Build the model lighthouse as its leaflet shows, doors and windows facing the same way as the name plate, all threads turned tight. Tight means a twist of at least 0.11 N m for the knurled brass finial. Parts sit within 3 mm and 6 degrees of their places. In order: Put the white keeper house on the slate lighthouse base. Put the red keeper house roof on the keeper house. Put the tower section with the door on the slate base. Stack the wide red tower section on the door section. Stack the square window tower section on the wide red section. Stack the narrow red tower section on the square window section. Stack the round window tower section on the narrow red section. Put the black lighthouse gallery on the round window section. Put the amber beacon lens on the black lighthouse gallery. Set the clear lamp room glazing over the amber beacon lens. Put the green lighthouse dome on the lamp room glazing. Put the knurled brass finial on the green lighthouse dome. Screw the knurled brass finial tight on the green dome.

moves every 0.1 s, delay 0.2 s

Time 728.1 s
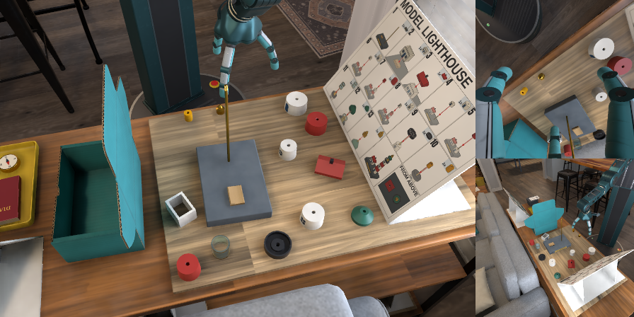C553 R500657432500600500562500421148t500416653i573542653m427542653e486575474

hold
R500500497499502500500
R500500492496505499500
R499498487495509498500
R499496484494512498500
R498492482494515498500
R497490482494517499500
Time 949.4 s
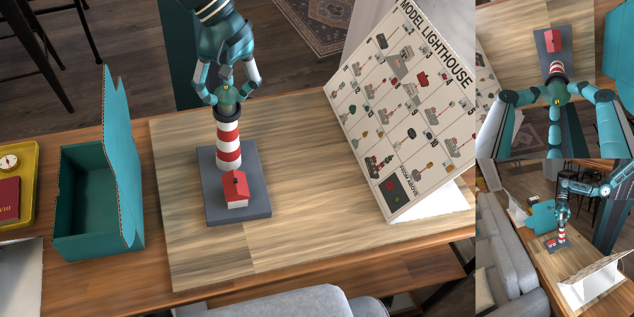C553 R495633388502600498412503547039t500476653i528516653m477513652e497585460

Ri487495496
Ri487495496
Rt500506498i492497498m508496497
Rt500501500i499499500m501499500
Rt500499500i501500500m499500500
Rt500499500i501501500m499501500
Rt500498500i502501500m499501500
Rt500498500i502501500m498501500
Rt500490500i506503500m494504500
Rt500489500i506504500m492505500
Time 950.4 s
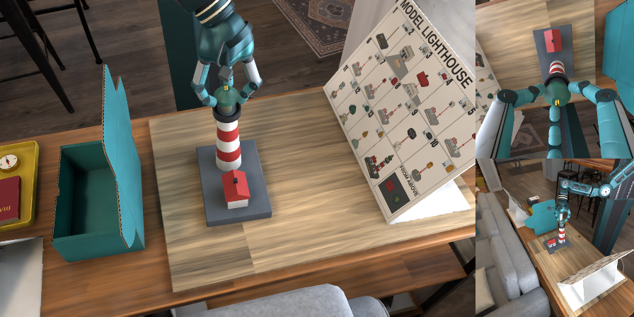C553 R495634388502600498412503547044t500473653i530517653m475514652e497585460

Rt500491499i504502499
Ri500500499
Ri498499500
Ri498499500
hold
hold
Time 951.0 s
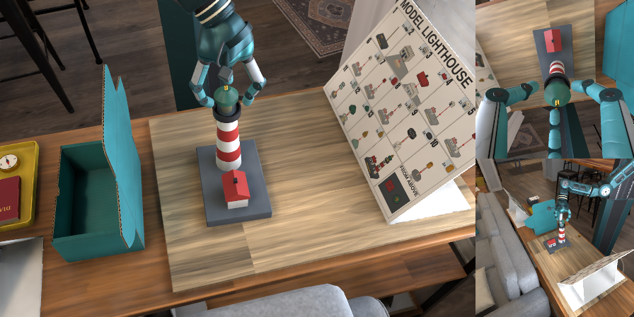C553 R495634388502600498412503547061t500462652i534520653m467519653e497585460

R500490500
R500481500
R500477501
R500478501
R500486500
hold
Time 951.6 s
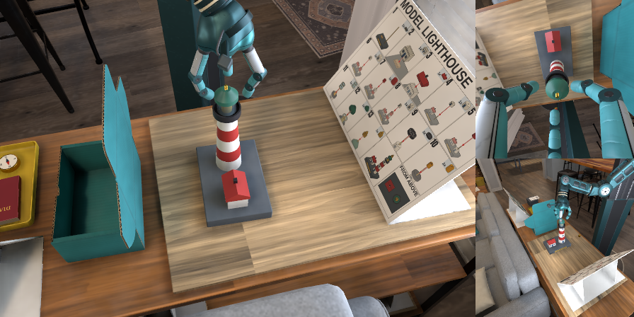C553 R495627388502600498412503547061t500462652i534519653m466519653e496585459

hold
hold
R500503511501500500500t500502500i498499500m503498500
R498507524502500499500t500508500i493496500m508496500
R496515533t500511500i490494500m511494500
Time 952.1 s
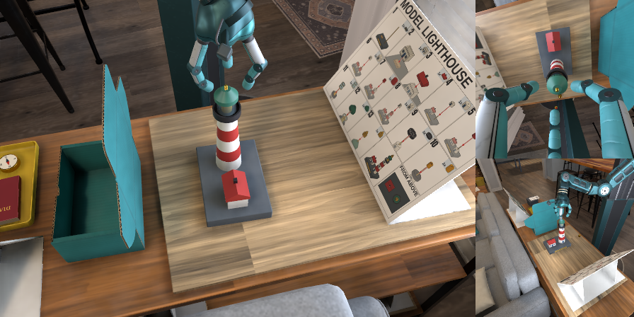C553 R495624388502600498412503547061t500462652i534519653m466519653e496584458

R494521538501501499500t500502500i498499499m502499499
R493529540502503499500t500508498i489494496m511494496
R493535539501504499500t500502500i498499500m502499500
R493539536500504500500t500504501i498499501m503499501
R493541534500505501500t500499501i501501501m499501501
